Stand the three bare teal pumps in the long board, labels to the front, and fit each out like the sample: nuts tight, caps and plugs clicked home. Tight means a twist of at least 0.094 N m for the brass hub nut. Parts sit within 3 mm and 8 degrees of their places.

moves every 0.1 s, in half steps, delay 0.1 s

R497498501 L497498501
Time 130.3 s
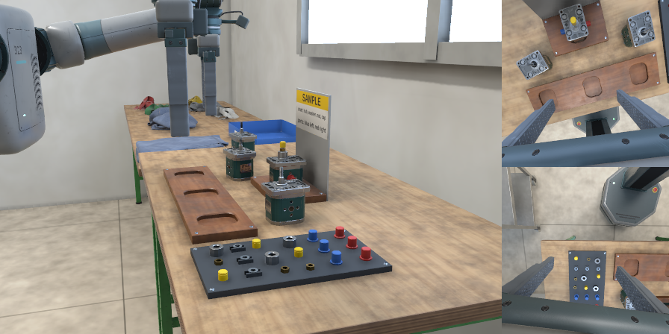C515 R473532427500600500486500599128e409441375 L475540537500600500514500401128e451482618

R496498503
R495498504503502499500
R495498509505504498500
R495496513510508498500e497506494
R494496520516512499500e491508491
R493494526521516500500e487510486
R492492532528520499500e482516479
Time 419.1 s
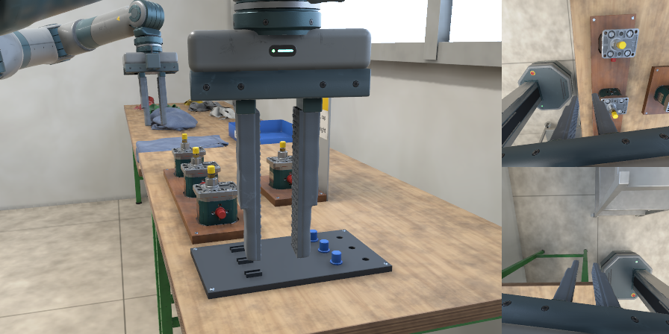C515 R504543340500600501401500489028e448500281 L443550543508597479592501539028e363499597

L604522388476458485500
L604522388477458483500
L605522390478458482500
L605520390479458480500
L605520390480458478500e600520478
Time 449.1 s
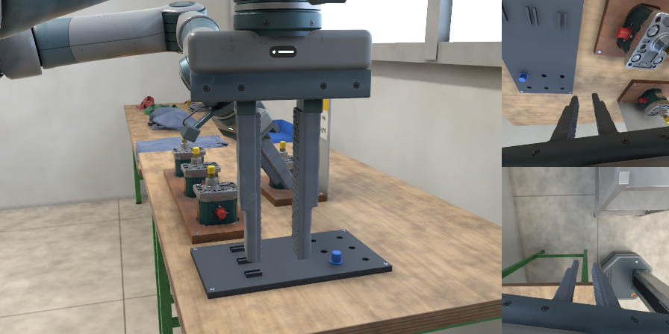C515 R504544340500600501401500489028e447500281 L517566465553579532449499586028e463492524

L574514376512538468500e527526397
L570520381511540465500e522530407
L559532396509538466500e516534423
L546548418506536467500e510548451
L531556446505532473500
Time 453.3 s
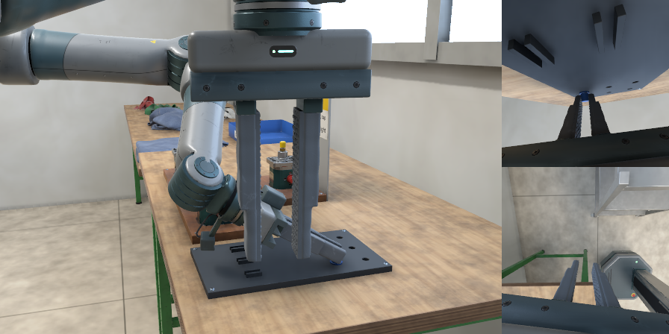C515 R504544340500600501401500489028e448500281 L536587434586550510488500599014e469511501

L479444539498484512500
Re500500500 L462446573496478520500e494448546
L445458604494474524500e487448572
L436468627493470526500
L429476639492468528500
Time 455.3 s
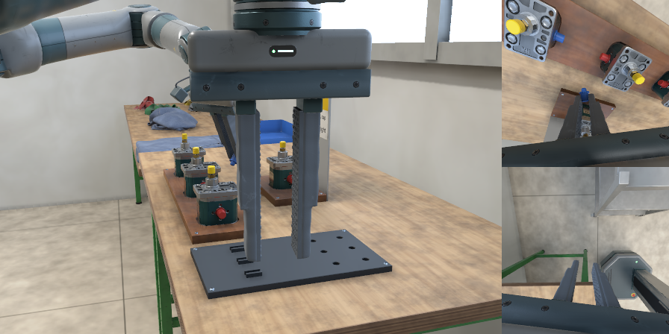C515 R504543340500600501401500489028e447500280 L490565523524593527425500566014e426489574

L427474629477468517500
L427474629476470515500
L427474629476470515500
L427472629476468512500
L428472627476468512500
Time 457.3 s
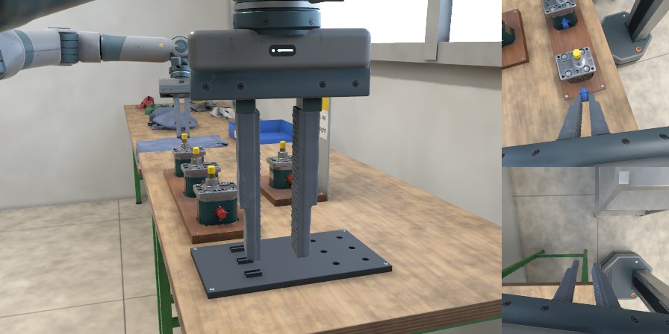C515 R504543340500600501401500489028e447500280 L450570597506591460401500484014e366502597

L506570472487482495500
L503540481
L501518489496496498500
hold
hold
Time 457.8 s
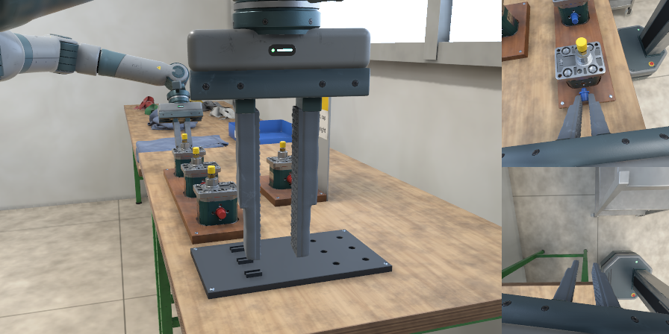C515 R504543340500600501401500489028e447500280 L452584592513587452404500473014e364506597

hold
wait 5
L500498496
L501496494
L501496489
L502496488
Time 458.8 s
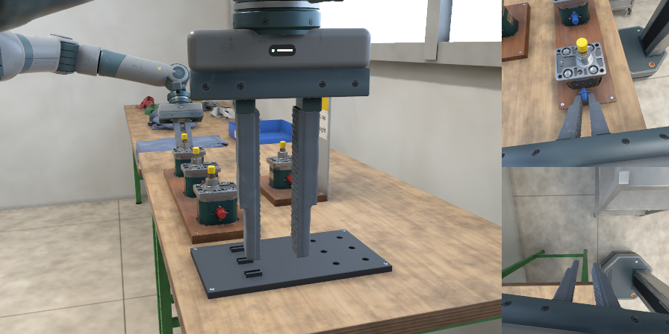C515 R504543340500600501401500489028e447500280 L452584591513587452404500473014e364506597

L501498485
L502498483
L503498481
L505498478
L507496474498502499500
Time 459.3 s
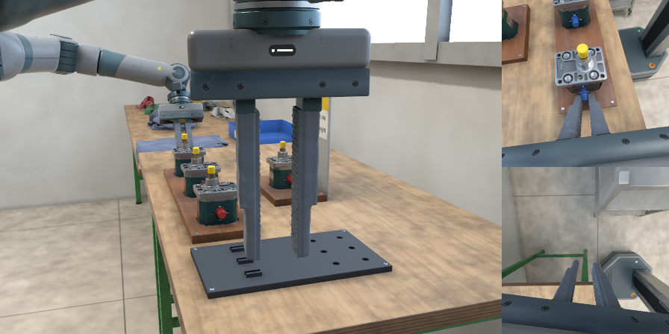C515 R504543340500600501401500489028e447500281 L453584589513587452404500473014e364506597

L506496472
L510498469
L508498468
L508498468
L507496474
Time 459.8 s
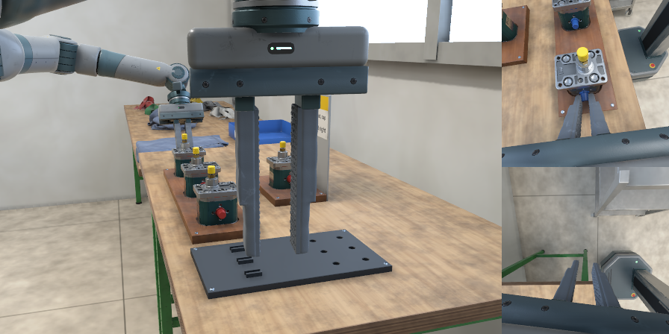C515 R504543341500600501401500489028e448500281 L453584586513587452404500473014e364506597

L507498474
L506498476
L504498484
L501498494
L500498500
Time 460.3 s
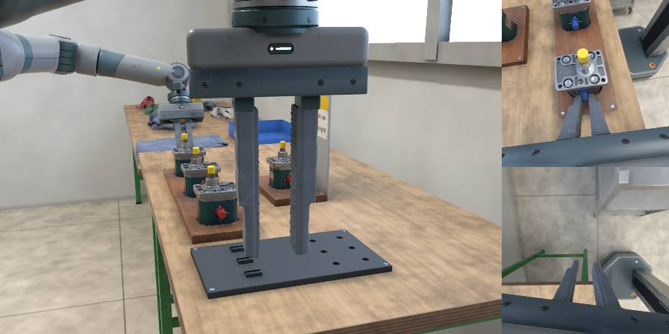C515 R504543341500600501401500489028e447500281 L453584586513587453404500473014e364506597

L498498504
hold
hold
hold
L499496502500500500514
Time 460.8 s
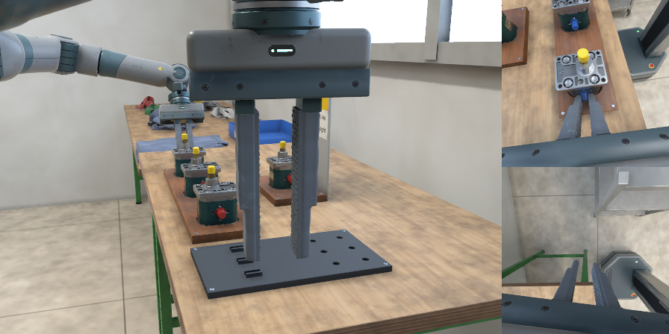C515 R504543340500600501401500489028e447500280 L453584587513587452403500474014e365507597

hold
L499496502
hold
L498496499
L496482507504500500500
L493462514512500502500
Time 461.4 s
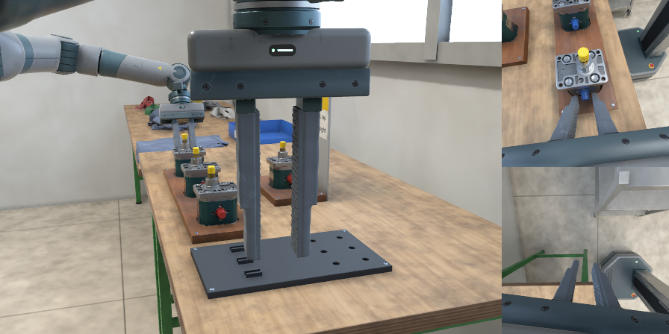C515 R504543340500600501401500489028e447500280 L453584587513587452403500474028e365507597

L482434525522500505500
L473412531529500509500
L459394535536498510500
L446388535539500512500
L436384532541500513500
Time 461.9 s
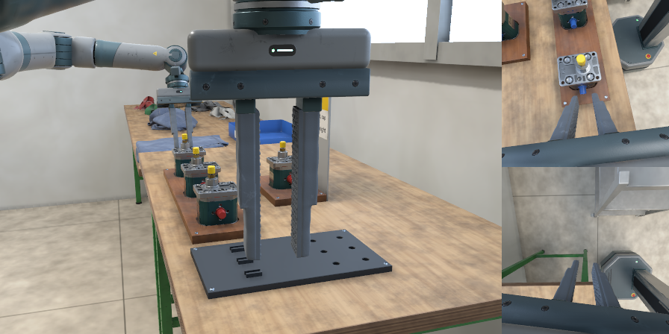C515 R504543340500600501401500489028e447500280 L450572592510593464403500474028e360503597

L430386529541500513500
L434394526539500512500
L440410525536500510500
L455444517528500508500
L471478512520500506500
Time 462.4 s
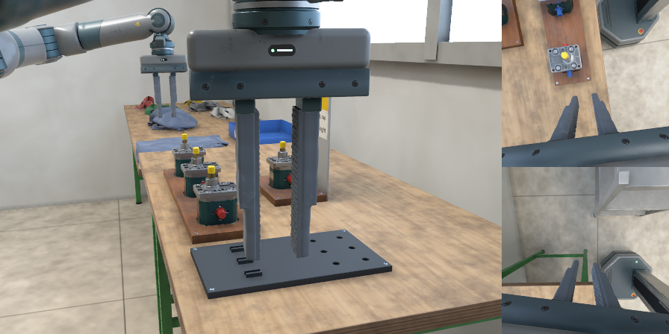C515 R504543340500600501401500489028e447500281 L438551598503600491403501474028e352500596

L484498505512500504500
hold
hold
hold
hold
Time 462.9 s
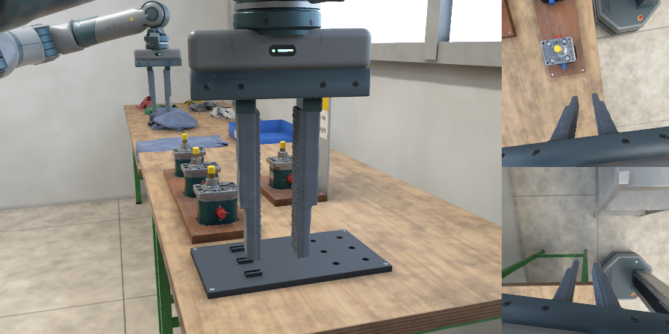C515 R504543340500600501401500489028e447500281 L434548599501600500404501474028e351500596

hold
hold
hold
hold
hold
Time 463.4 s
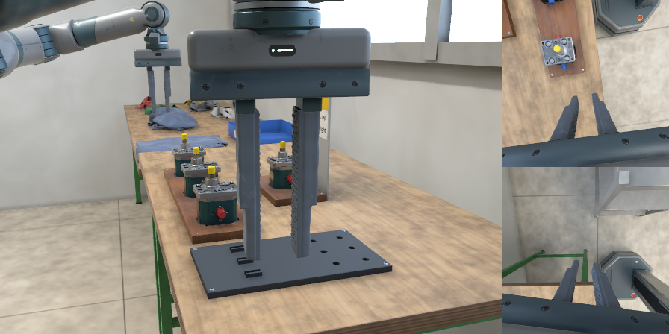C515 R504543340500600501401500489028e447500281 L434548599501600500403500474028e351500596

hold
hold
hold
hold
hold
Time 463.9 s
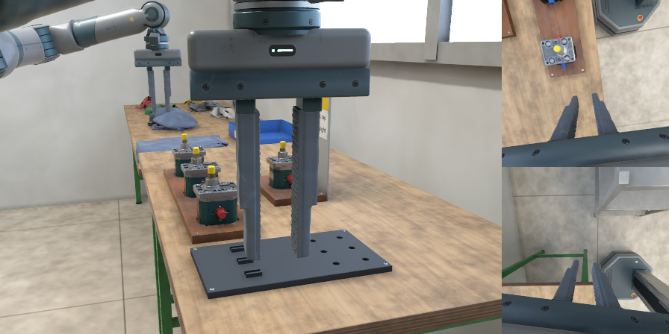C515 R504543340500600501401500489028e447500281 L434548599501600500403500474028e351500596

done
